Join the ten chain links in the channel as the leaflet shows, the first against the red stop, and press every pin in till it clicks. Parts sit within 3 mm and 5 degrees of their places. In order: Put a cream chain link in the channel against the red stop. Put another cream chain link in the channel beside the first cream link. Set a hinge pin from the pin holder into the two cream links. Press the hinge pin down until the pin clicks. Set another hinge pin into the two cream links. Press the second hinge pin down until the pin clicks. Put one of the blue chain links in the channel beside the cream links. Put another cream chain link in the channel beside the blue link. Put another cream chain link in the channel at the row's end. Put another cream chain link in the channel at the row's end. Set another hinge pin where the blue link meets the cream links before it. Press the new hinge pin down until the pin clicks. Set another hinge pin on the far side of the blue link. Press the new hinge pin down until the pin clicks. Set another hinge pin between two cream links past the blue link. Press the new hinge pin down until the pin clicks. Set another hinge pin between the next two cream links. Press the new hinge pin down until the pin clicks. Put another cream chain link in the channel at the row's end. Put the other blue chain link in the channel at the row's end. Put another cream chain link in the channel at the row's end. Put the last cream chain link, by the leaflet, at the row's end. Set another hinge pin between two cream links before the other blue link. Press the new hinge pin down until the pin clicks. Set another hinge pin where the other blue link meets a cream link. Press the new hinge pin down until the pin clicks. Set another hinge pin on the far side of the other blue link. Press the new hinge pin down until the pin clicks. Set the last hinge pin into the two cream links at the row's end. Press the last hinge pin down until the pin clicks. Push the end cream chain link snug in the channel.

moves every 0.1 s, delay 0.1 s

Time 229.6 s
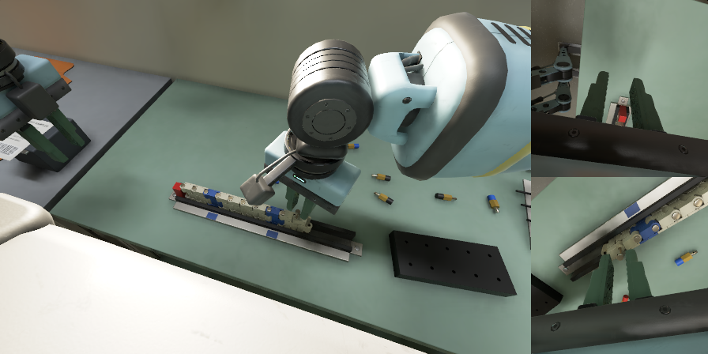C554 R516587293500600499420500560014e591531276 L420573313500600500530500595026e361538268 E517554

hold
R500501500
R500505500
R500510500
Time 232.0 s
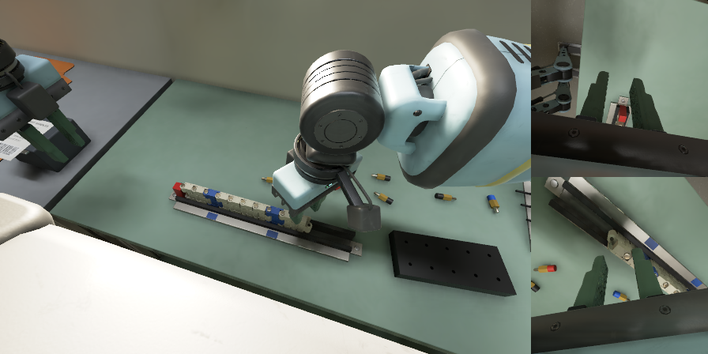C554 R518589293500600500424500435030e593535275 L420573313500600500531500595026e361538268 E517554

R503500499501460500500
R503500499500467500500
R501500500500481500500
R500501501500494500500
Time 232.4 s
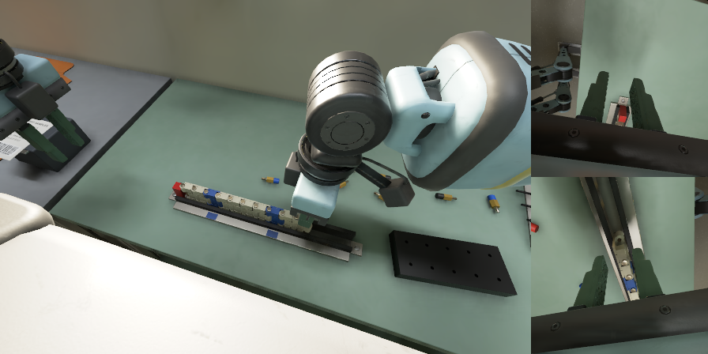C554 R520589293500600500469500405030e595535274 L420573313500600500530500595026e361538268 E517554

hold
hold
R500515499
R500527499
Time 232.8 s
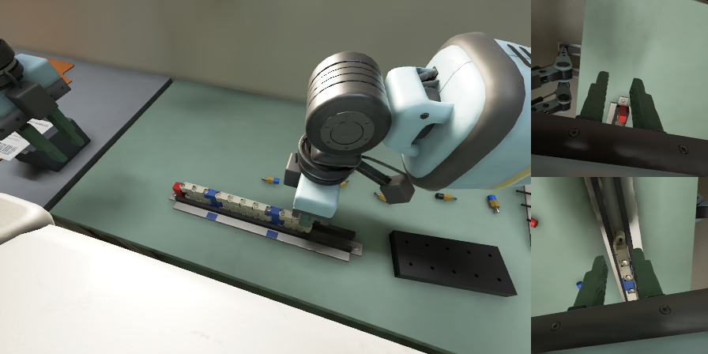C554 R520590293500600500471500404030e595536274 L420573313500600500530500595026e361538268 E517554

R500522500
R500509501
hold
hold
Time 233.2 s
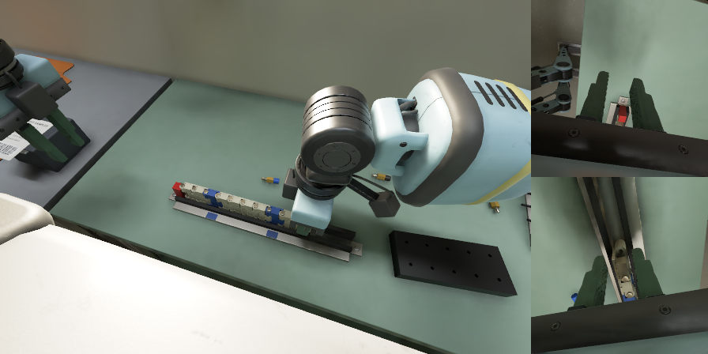C554 R520597293500600500471500404030e595541274 L420573313500600500530500595026e361538268 E517554

R500500500500500500470
hold
hold
hold
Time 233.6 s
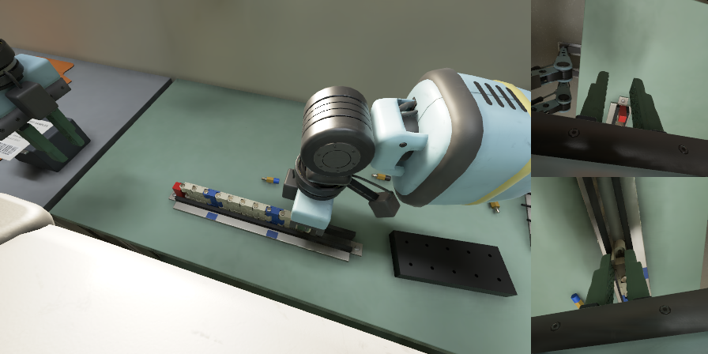C554 R519597293500600500471500404013e595541275 L420573313500600500531500595026e361538268 E517554

hold
R502500500
R503500499
R504500499
R504500499
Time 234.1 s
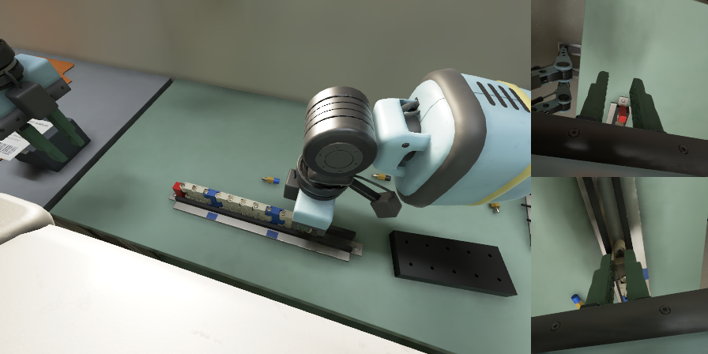C554 R520597293500600500471500404013e595541274 L420573313500600500531500595026e361538268 E517554

R503500499
hold
R498500501
R496500501
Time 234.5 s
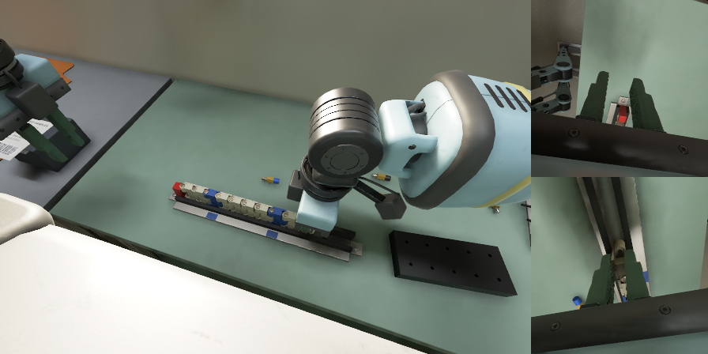C554 R521597292500600500471500404013e596541274 L420573313500600500530500595026e361538268 E517554

R497500501
hold
hold
R500500500500500500517
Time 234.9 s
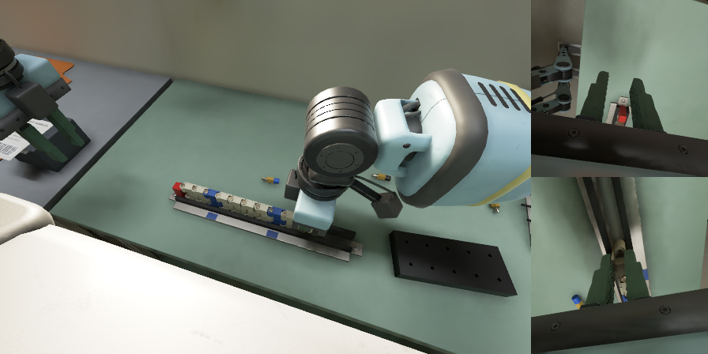C554 R520597292500600500471500404013e595541274 L420573313500600500530500595026e361538268 E517554

hold
hold
hold
R500498500
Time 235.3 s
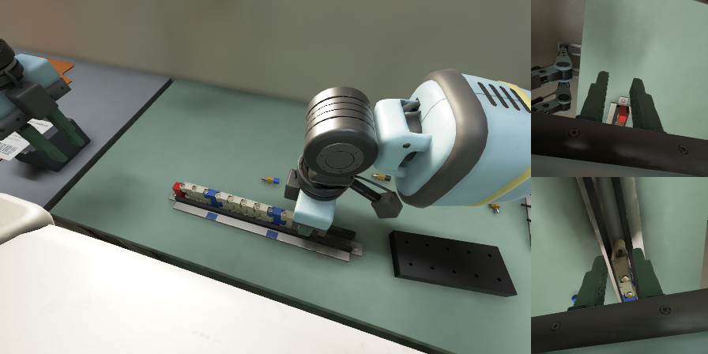C554 R520597292500600500471500404030e595541274 L420573313500600500530500595026e361538268 E517554

R500485500e499488500
R500471500500500500520e498481500
R500461500e499477499
R500459500e497477499
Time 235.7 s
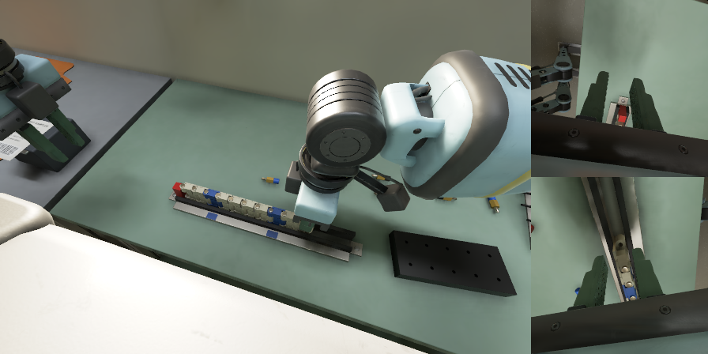C554 R520591293500600500471500404035e595537274 L420573313500600500530500595026e361538268 E517554

R500463500e499479498
R500471499
R500484499
hold
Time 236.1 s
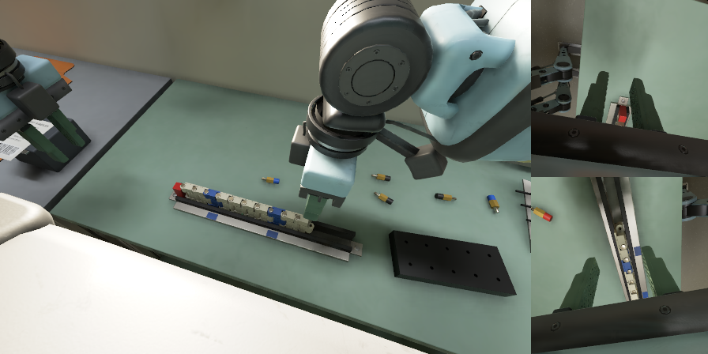C554 R520576293500600500471500404050e595528273 L420573313500600500531500595026e361538268 E517554

hold
R500500501
hold
R500500500
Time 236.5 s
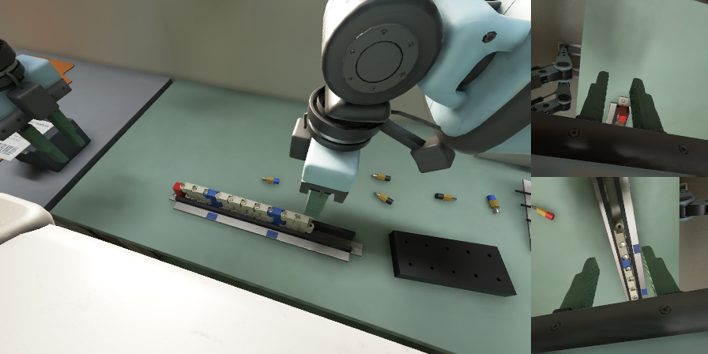C554 R520574293500600500471500404050e594527273 L420573313500600500530500595026e361538268 E517554

hold
hold
hold
hold
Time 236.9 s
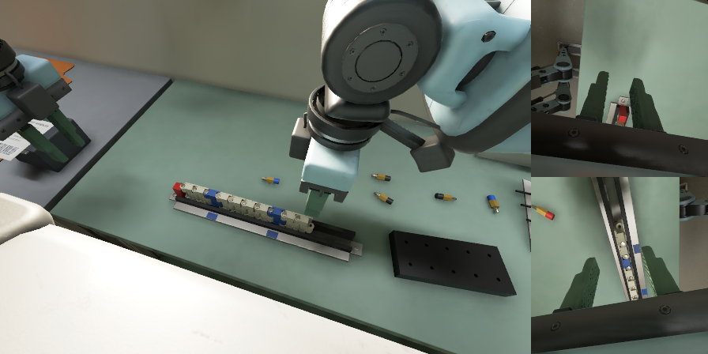C554 R520574293500600500471500404050e594527273 L420573313500600500530500595026e361538268 E517554

hold
hold
hold
hold
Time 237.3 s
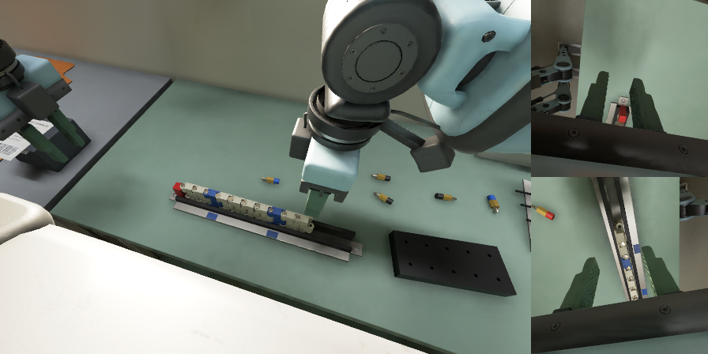C554 R520574293500600500471500404050e594527273 L420573313500600500530500595026e361538268 E517554

done
